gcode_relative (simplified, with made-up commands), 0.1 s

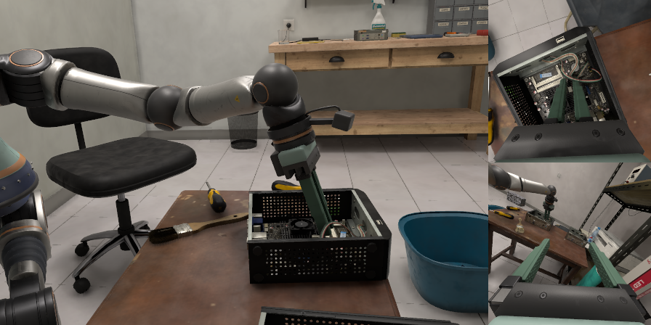R 393 21 222, 44 89 -7, 84 -39 38, 80. L 510 638 57, 21 25 -94, 74 -67 -1, 12. Camera 1021 307 358, -89 35 -31, 38 92 -5

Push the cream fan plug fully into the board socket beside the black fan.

T2 G91 G1 X1.1 Y2.4 Z1.0 A-1.3 B1.5 C0.0 S12.0
